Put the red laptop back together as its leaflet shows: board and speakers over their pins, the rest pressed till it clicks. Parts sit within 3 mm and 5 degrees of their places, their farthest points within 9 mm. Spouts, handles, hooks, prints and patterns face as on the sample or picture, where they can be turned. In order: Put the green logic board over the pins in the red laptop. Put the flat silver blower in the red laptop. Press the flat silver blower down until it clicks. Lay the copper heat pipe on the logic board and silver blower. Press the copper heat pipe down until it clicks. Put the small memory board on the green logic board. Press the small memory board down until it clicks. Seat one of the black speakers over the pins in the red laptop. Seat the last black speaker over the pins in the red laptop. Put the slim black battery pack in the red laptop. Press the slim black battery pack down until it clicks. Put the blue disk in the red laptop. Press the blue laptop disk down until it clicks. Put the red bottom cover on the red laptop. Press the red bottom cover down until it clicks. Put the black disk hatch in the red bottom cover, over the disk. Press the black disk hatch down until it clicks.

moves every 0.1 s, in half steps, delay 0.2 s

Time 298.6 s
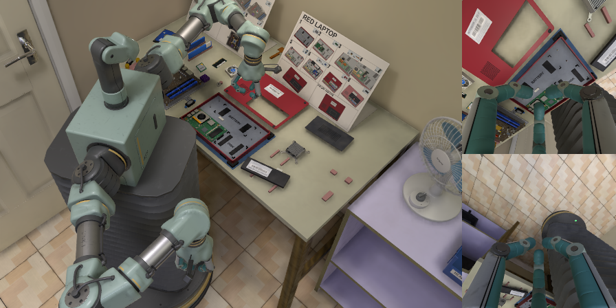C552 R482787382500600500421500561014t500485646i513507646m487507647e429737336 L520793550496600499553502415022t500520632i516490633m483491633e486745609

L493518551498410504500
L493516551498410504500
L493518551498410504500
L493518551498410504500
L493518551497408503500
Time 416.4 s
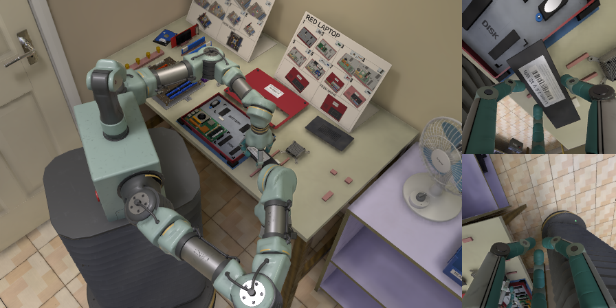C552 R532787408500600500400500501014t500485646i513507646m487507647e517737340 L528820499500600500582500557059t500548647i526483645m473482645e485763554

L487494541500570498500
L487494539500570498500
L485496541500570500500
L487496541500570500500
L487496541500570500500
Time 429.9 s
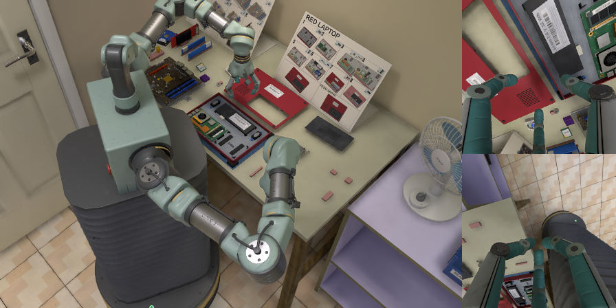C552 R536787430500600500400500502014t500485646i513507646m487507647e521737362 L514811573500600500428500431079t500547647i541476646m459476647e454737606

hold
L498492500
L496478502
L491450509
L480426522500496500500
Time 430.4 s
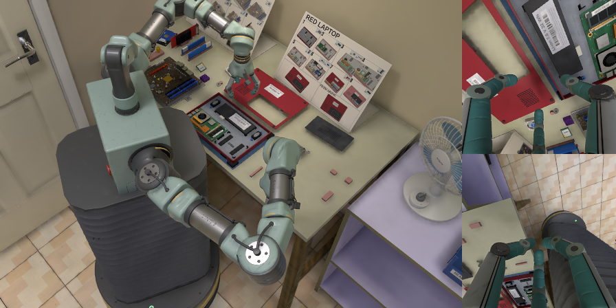C552 R536787429500600500400500502014t500485646i513507646m487507647e520737361 L514810572500600500428500431079t500547647i541476646m459476647e454736606

L454422554500480500500
L428434584500460500500
L408460607500440500500
L402482616500426500500
L402500618500418500500
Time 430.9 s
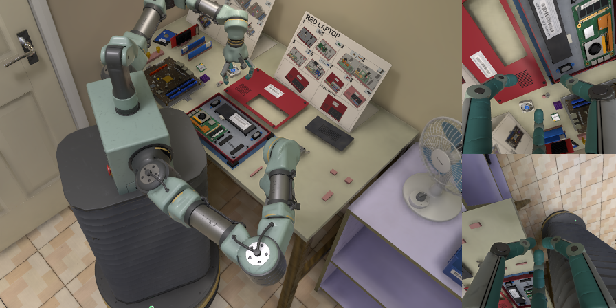C552 R536787429500600500400500502014t500485646i513507646m487507647e520737361 L506798582500600500437500422079t500547647i541476646m459476647e444731609

L402510616500416500500
L404512613500416500500
L404514613500416502500
L404514613500416502500
L404516613500416502500
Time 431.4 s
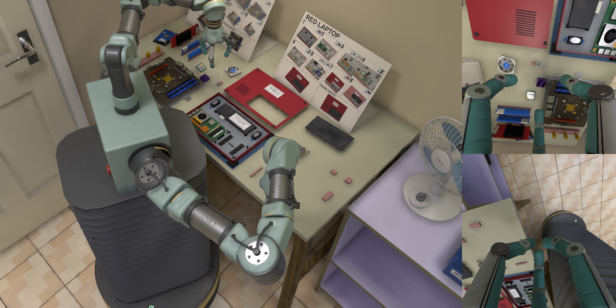C552 R536787430500600500400500502014t500485646i513507646m487507647e520737361 L486798606501600500490500400079t500547647i541476646m459476647e418737615

L404516611502416500500
L404514611502416500500
L404514611502416500500
L404514613500416502500
L404514613500416502500
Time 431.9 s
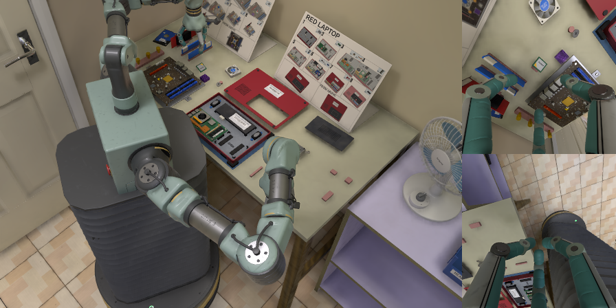C552 R536787430500600500400500502014t500485646i513507646m487507647e521737361 L467802630501600500549499413079t500547647i541476646m459476647e399746615

L404514611500416502500
L406516611502416500500
L404520611502416500500
L406526611502416500500
L408534607502422502500
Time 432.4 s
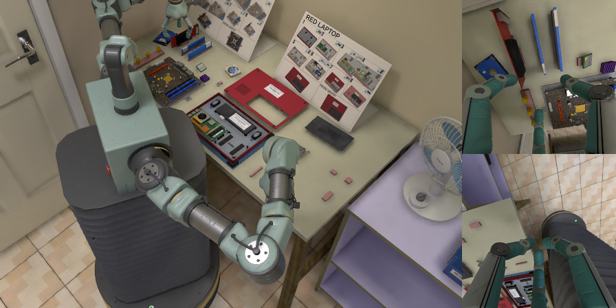C552 R536787430500600500400500502014t500485646i513507646m487507647e521737361 L447806654500600499590499457079t500547647i541476646m459476647e390751613

L421548592502440502500
L437556573502462502500
L463550543502482500500
L481536519
hold
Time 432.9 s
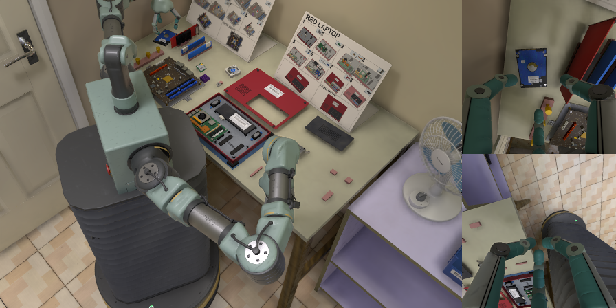C552 R536787430500600500400500502014t500485646i513507646m487507647e521737362 L430815674500600499600500501079t500547647i541476646m459476647e393751614

hold
hold
hold
hold
hold
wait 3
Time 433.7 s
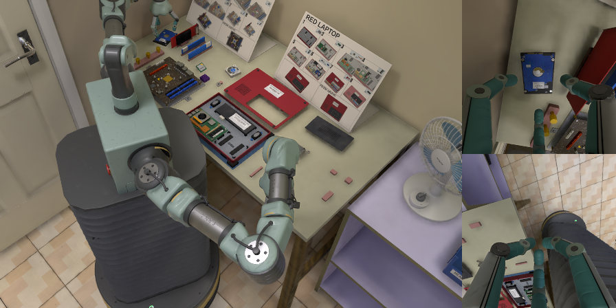C552 R536787430500600500400500502014t500485646i513507646m487507647e521737361 L429819675500600500600500503079t500547647i541476646m459476647e395752614

L500496496
L500494496
hold
L500494496
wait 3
L498500496
L498502496
L496512496
L496520496
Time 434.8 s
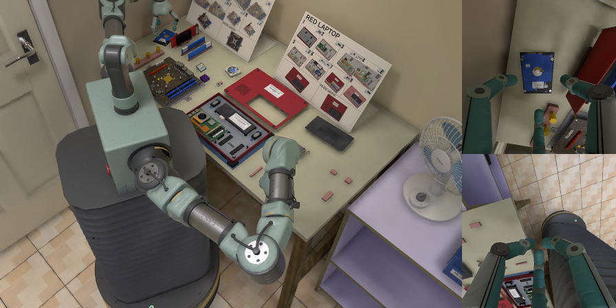C552 R536787430500600500400500502014t500485646i513507646m487507647e521737361 L429819675500600500600500503079t500547647i541476646m459476647e395752614

L494532496500498500500
L496540496
L496540496
L498534498
L498522498
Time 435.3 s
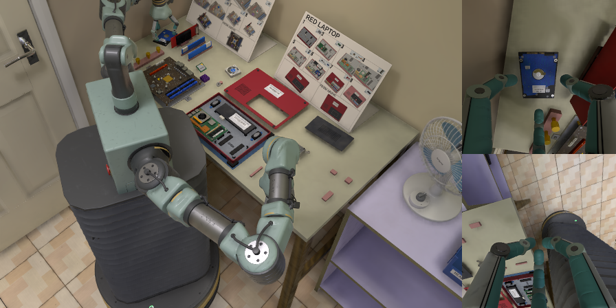C552 R536787430500600500400500502014t500485646i513507646m487507647e521737361 L429825675500600500600500503079t500547647i541476646m459476647e395753614

L500512498
L500504496
hold
hold
hold
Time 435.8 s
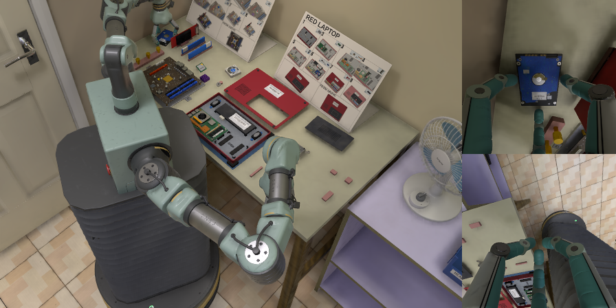C552 R536787430500600500400500502014t500485646i513507646m487507647e521737361 L429830675500600500600500504079t500547647i541476646m459476647e396754614

hold
L498496498t500491500i493504500m507504500
Lt500488500i490506500m510506500
Lt500488500i490506500m510506500
Lt500502499i490506500m510506500
Li500500499m510506500
Lt500495499i497502499m503501499
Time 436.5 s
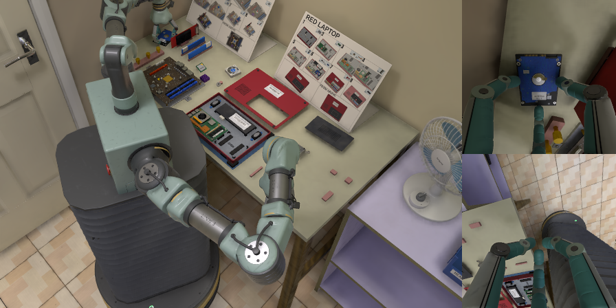C552 R536787430500600500400500502014t500485646i513507646m487507647e521737362 L428829675500600500600500504064t500539647i537478647m467481647e396754614

Lt500489499i493504498m505502498
Lt500488499i492505498m504502498
Lt500490498
hold
hold
L498498498
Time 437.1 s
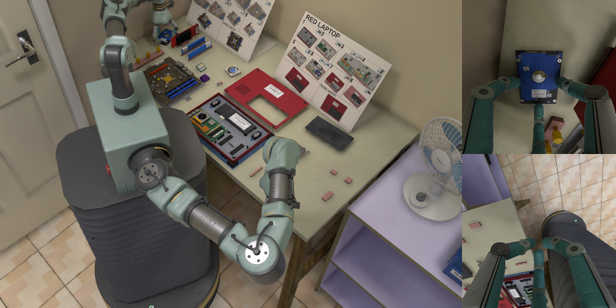C552 R536787430500600500400500502014t500485646i513507646m487507647e521737362 L429829675500600500600500504061t500539647i535477647m471483646e396754614

L498494498
L498482498
L498470498
L498452496
L495440492
L493432486
L488434479
L486446475
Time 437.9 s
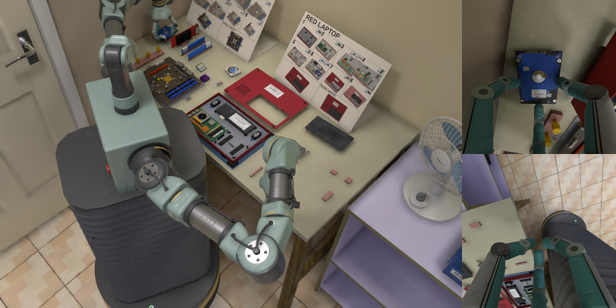C552 R536787430500600500400500502014t500485646i513507646m487507647e521737361 L428824675500600500600500504061t500539647i535477647m471483646e394753614

L484460473
L488474479
L493484486
hold
hold
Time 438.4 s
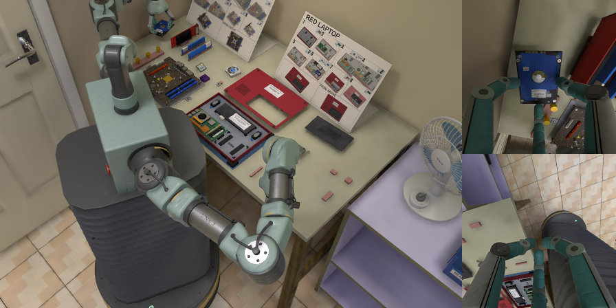C552 R536787430500600500400500502014t500485646i513507646m487507647e521737361 L426814671500600500600500504061t500539647i535477647m471483646e387754612

L500496496
hold
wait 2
L497494492
L493492484
L485486465
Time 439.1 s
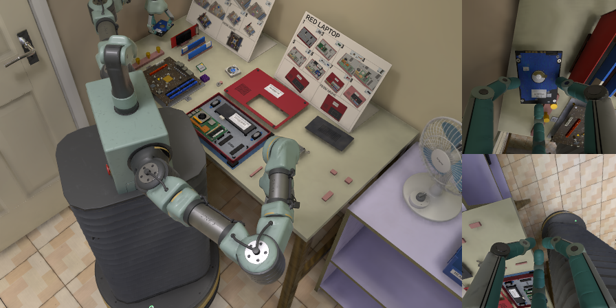C552 R536787430500600500400500502014t500485646i513507646m487507647e521737362 L425813670500600500600500504061t500539647i535477647m471483646e386754611

L478480441e444530476
L473476410e423542464
L477472385500496500500e419544458
L496474368500486500500e429538459
L516480362500478500500e447532466
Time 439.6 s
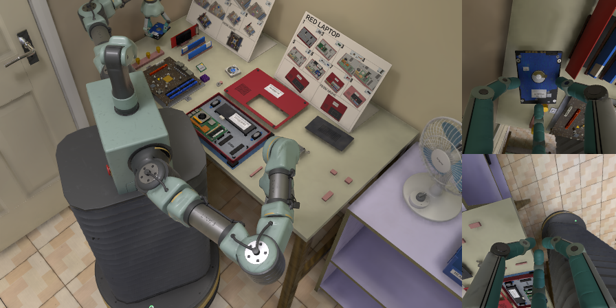C552 R536787430500600500400500502014t500485646i513507646m487507647e521738361 L422811660500600500600500504061t500539647i535477647m471483646e377758608

L540488363500470500500e472528480
L560494369498468500500e496520494
L577500376498466500500e517514509
L586504383498466500500e538504521
L590506387498466500500
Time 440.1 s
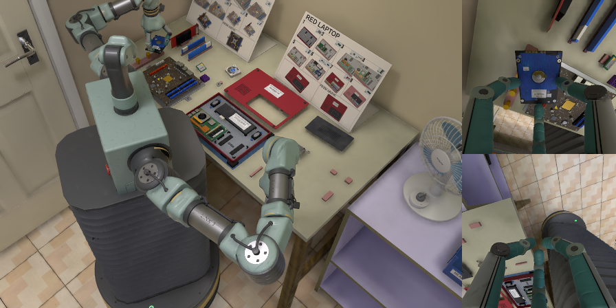C552 R536787430500600500400500502014t500485646i513507646m487507647e521737362 L428808632500600501598500521061t500539647i535477647m471483646e367765601

L592506389498466500500
L592506389500466498500
L594506389500464498500
L592506387498464498500
L594506389498464498500e617410541
